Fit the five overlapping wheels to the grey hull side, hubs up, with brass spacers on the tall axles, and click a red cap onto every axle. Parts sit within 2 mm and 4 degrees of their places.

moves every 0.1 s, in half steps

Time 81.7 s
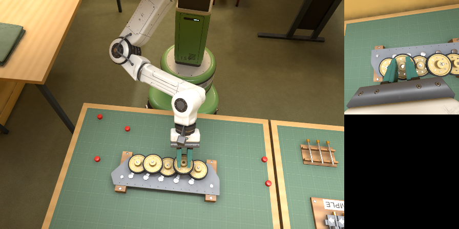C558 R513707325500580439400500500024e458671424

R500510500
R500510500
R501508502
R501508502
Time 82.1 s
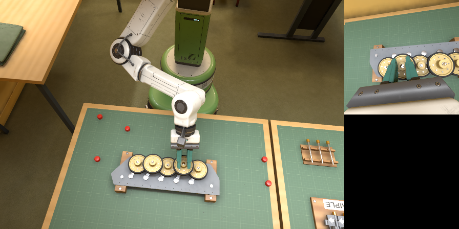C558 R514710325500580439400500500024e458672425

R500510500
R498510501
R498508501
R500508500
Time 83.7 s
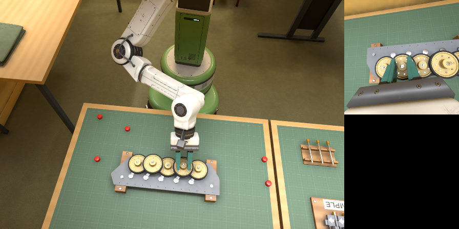C558 R513714325500580439400500500033e459673426

hold
hold
hold
R500490509500502500500
R498472523
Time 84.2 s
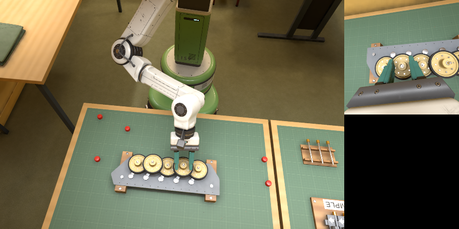C558 R513713326500580439400500500040e459673426

R480466541500508500500
R451474558500516500500e480510559
R429488564500522500500
R419500565500522500500
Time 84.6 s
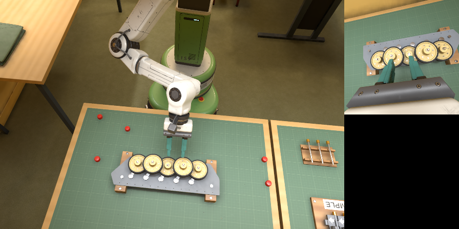C558 R504708337494579439401500510040e455674437

R415506563500522500500
R412508562500524500500
R414512561500524500500
R414514561500522500500
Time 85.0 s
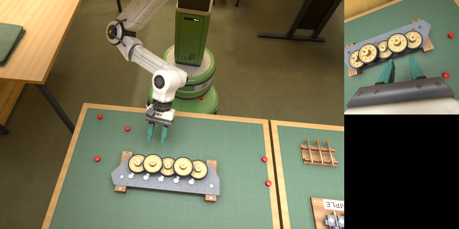C558 R486710350484579441404501527040e450674455

R414518561501522502500
R413520559501524502500e497496580
R415524558500524500500
R417528557500522500500
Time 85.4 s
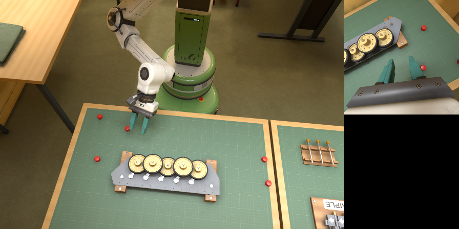C558 R467714363474579445410500543040e448673473

R427534550500520500500
R445538538500518500500
R465538524500512500500
R485528510501506502500
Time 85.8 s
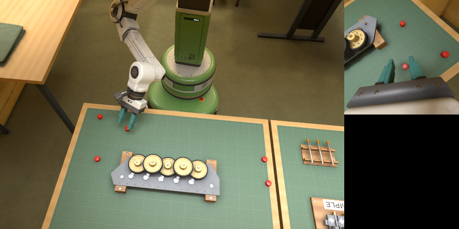C558 R455722372467579448416500554040e450672483

R498520501
R502512499
hold
hold
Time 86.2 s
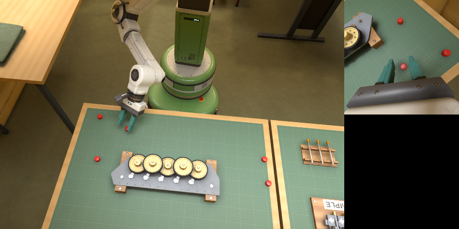C558 R455725372466579449416500555040e451673483

R500500500
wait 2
R498514501
R499530503
R501532502
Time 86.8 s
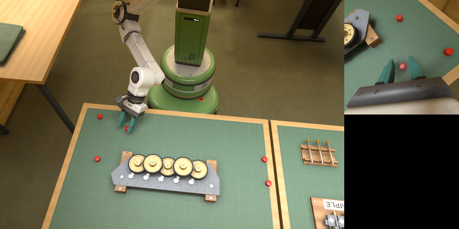C558 R454729372466579449416500555040e452673483

R500524500
R500512500
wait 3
R500500500500500500461
hold
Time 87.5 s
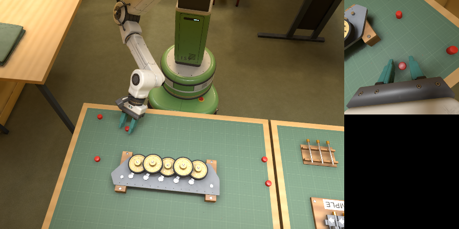C558 R454732372466579449416500555040e453674483

hold
hold
hold
hold
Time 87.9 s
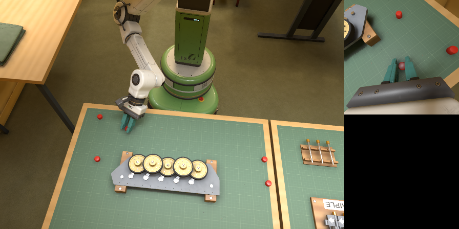C558 R454732372466579449416500555021e453674483

hold
hold
R500486500
R502466499
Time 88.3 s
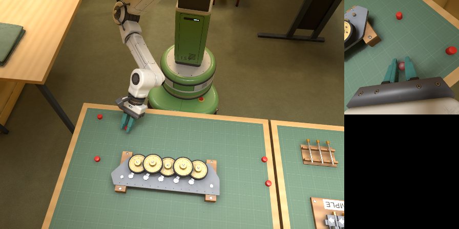C558 R454730372466579449416500555021e453674483

R510450484500494500500
R525442461500488500500
R539442443500484500500
R547448434500482500500
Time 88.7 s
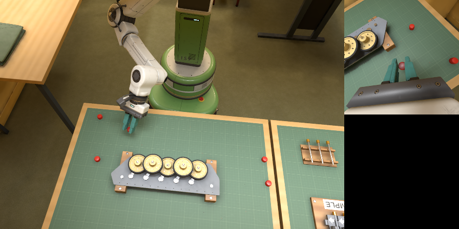C558 R461718363471579446412500547021e449672476

R550454430500482500500
R551458428500484500500
R552462425497484499500
R552466425497482499500
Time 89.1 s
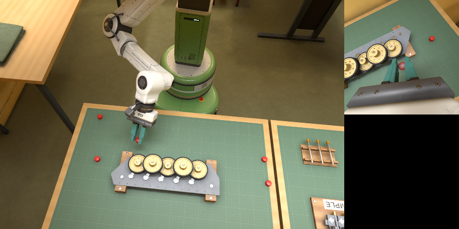C558 R472709347478579442407500535021e446671458

R552468425500482500500e504492418
R552472425500482500500
R550482430500484500500
R540494442498488501500
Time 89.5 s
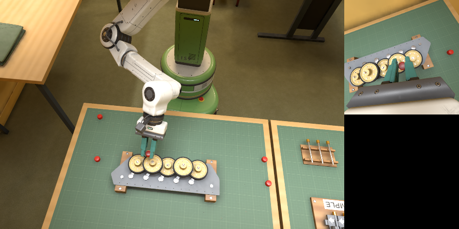C558 R483704332485579441403500524021e447669440

R528506462498492501500
R512514483
R501512497499498498500
hold
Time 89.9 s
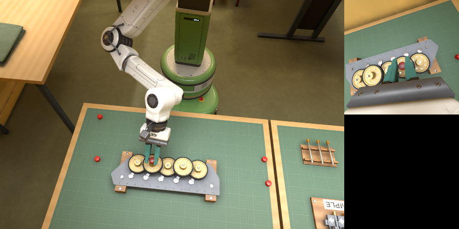C558 R485707328487579440402500521021e449668436

R501500502500500500500
hold
R500500500
hold
R498504501
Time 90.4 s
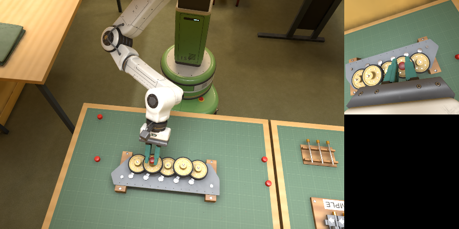C558 R485707328487579440402500521021e449668436

R498508501
R500514500
R500518500
R500524500
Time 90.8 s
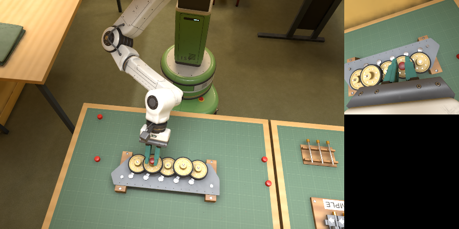C558 R485710328487579440402500521021e450669436

R500516500
hold
R498510501
R498502501
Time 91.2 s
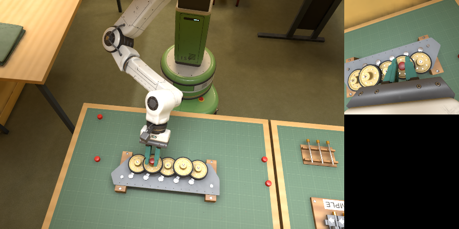C558 R485710328487578439402500521021e450670437

R498498501
hold
R500498500
hold
hold
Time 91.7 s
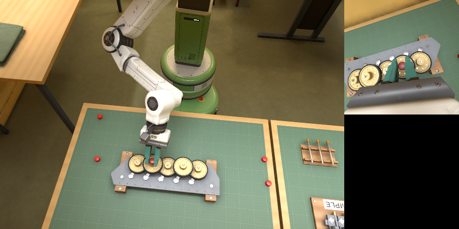C558 R485710328487579440402500521021e450669436

R500498500500500500518
hold
hold
hold
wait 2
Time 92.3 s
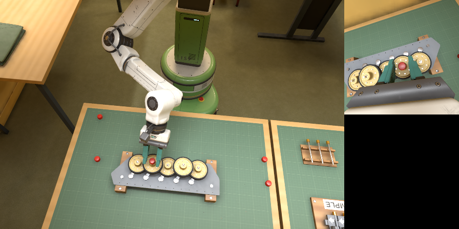C558 R485710328487579440402500521039e449669436

hold
hold
R498488501e500502500
R496466502e495494498
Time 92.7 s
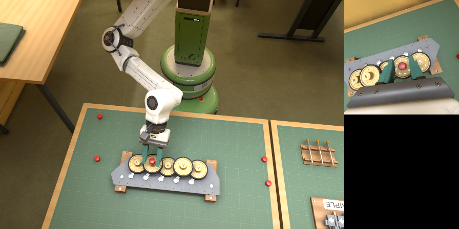C558 R485708328487579440402500521039e450669436

R474460506500506500500
R436472512500514500500
R410492516498518501500
R400506519498518501500e484498544
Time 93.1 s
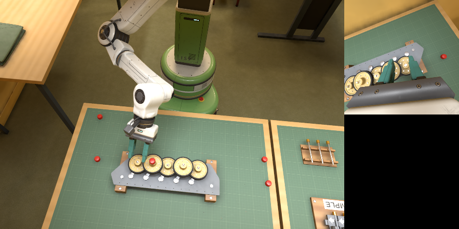C558 R470704331481578441405500531039e446667440

R402516518498518501500e490504543
R402522518498518501500e493504539
R403528517498518501500e495502536
R406530518498518501500e499504530
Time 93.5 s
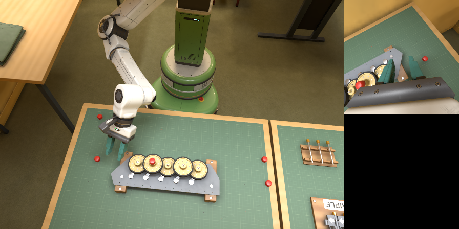C558 R449709334473577443410500543039e444667449

R408534517500518500500e502506526
R408540517500518500500
R420544515498516501500
R442546513498514501500
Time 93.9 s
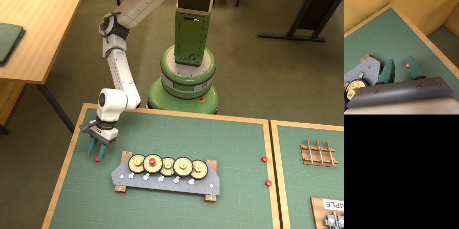C558 R431718338466577446416500554039e444669453

R468542507498510501500
R487532502
R498520501
R500510500
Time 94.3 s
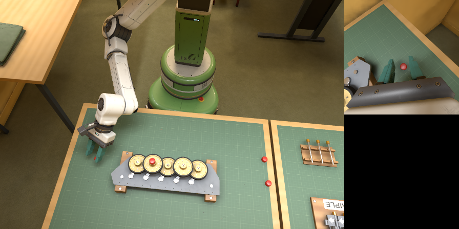C558 R428724338464577447418500557039e446671454

hold
hold
R503500501
hold
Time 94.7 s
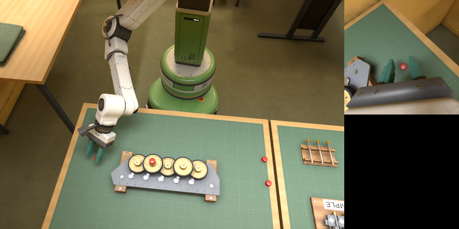C558 R428725338464577447418500557039e447671454

hold
R500516500
R500532500e515514495
R500532500e516516496
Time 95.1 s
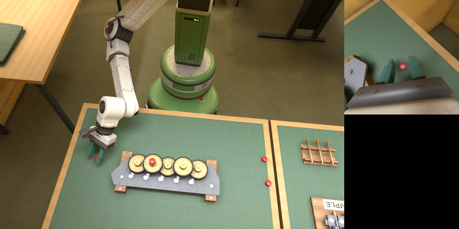C558 R428729338464577447418500557039e448672453

R498520501
R500510500
hold
R500500500
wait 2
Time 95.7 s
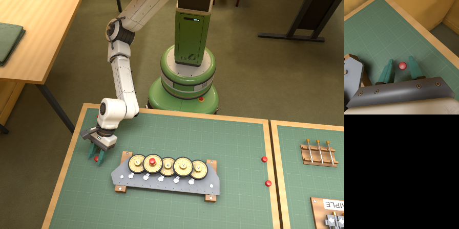C558 R428731338464577447418500557039e449674453

hold
R500498500500500500461
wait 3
R501500502
hold
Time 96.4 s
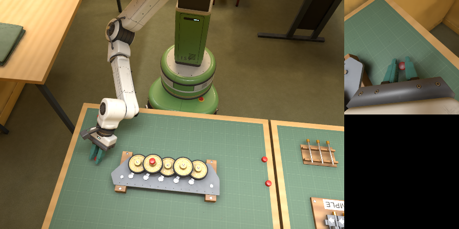C558 R428731338464577447418500557022e449674453

hold
hold
R502488499
R502468499
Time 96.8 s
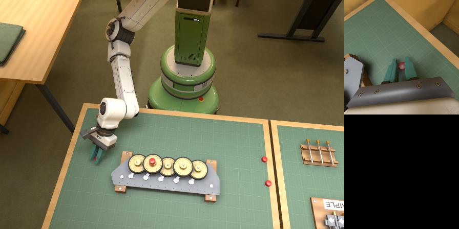C558 R428731338464577447418500557021e449673453

R516450496500496500500
R545442491500490500500
R567444487501484502500e489488492
R579454483500482500500e496494487
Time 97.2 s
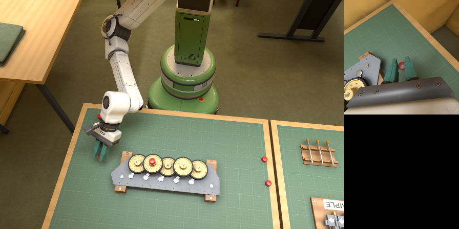C558 R437719337467577445414500551021e446670453

R584460480500484500500e499496480
R587466481500484500500e501498475
R589470480500484500500e504498471
R589472482500484500500e506498468
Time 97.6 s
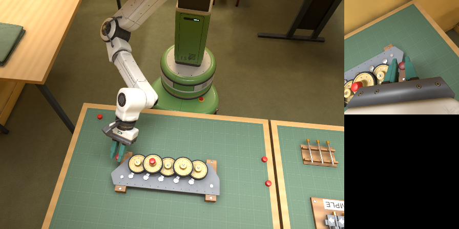C558 R455712333474577441408500540021e446670448

R583480483500484500500e509500469
R571490485500486500500e509504473
R548500489499492498500
R522510496499496498500
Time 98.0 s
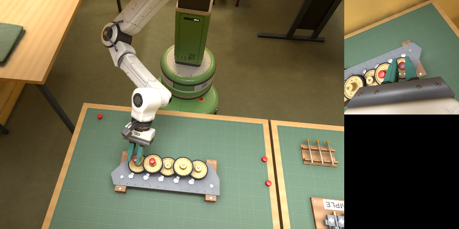C558 R470709329480577439405500531021e448670443

R504512500500498500500
hold
hold
hold
R500502500
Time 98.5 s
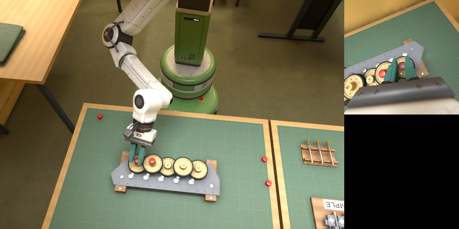C558 R471711329480577439405500530021e448671443

R500506500
R500512500
R499516503
R499520503
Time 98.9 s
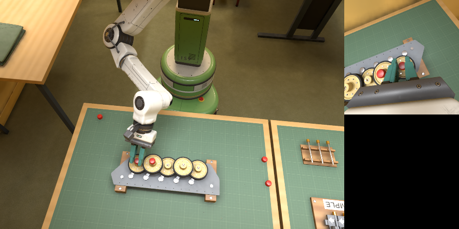C558 R471714329480576439405500530021e449671443

R500520500
R500518500
R500514500
R500506500
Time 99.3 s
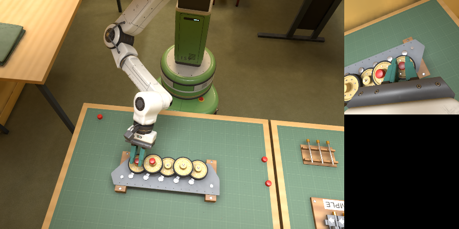C558 R471714329480576438405500530021e450672444

R500500500
R500498500
hold
hold
R500498500500500500518
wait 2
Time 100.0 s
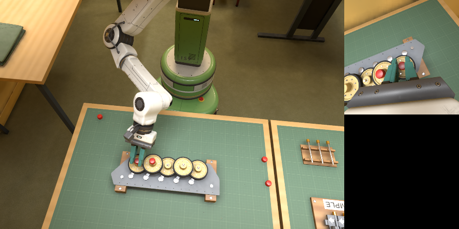C558 R471714329481577439405500530021e449672443

hold
hold
hold
hold
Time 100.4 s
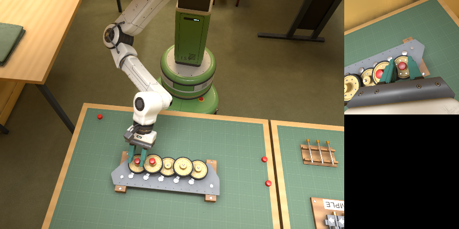C558 R471714329480577439405500530038e449672443

hold
hold
hold
R501490506
R501470515500502500500
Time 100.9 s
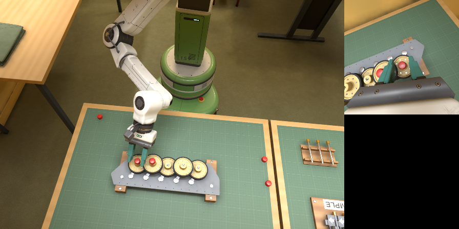C558 R471713330480577439405500531039e449671443

R484464535500508500500e493498526
R459476561502516499500e494504555
R440492577502520499500e495506574
R432500579500522500500e497506580
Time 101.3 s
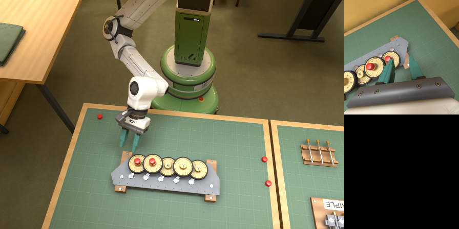C558 R461708344474577442409500542039e447672454

R430506580502522499500e500504580
R430510580502522499500
R430512580502524499500
R429514578502524499500
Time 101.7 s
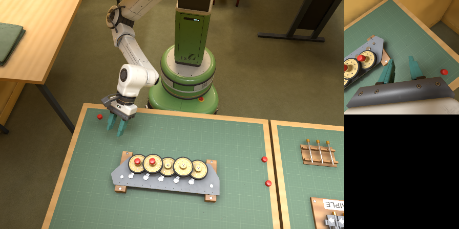C558 R446710361465578448418501557039e448672471

R429516578503522501500
R431518577503522501500
R433522576500522500500
R433528576500522500500
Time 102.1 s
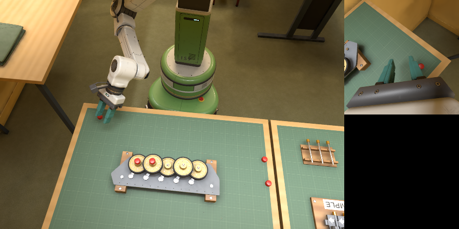C558 R431715377457578455428500569039e450670486

R440534568502520499500e524504548
R454538552502518499500
R473536531500512500500
R488528513500506500500
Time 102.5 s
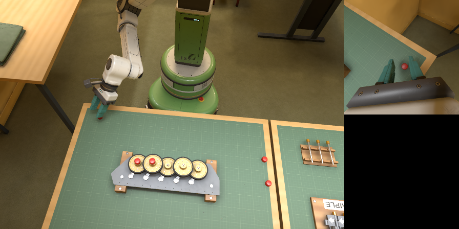C558 R423723387452578460436500577039e455672494

R499520503
R500512500
hold
hold
hold
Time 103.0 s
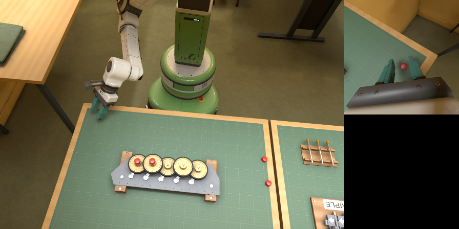C558 R423725387452578460436500577039e456673494

R498516501
R496532504
R496532504
R498522501
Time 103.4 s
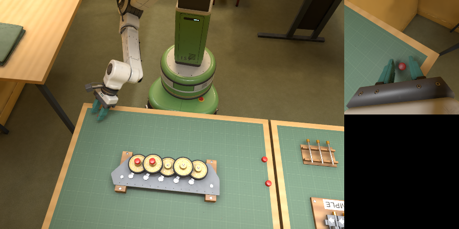C558 R422730388452578460436500577039e457674494

R500512500
hold
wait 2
R500498500500500500461
hold
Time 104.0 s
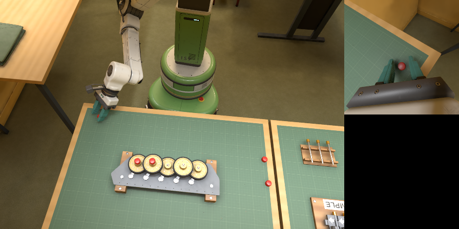C558 R422731388452578460436500577039e458674494

hold
R502500499
hold
hold
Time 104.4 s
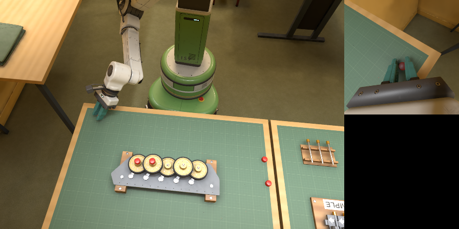C558 R422731387452578460436500577021e458674494

R502488499
R504464498500498500500
R517446485500492500500
R544440462500484500500
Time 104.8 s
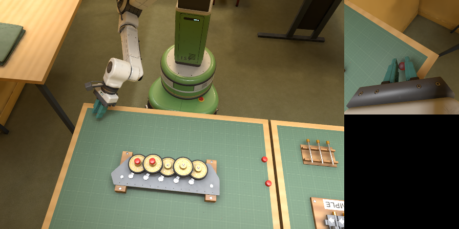C558 R424725386453578459434500575021e455672494

R567444446500478500500
R579454438500476500500e482502455
R581462435500476500500e486506445
R583466434500476500500e487506437
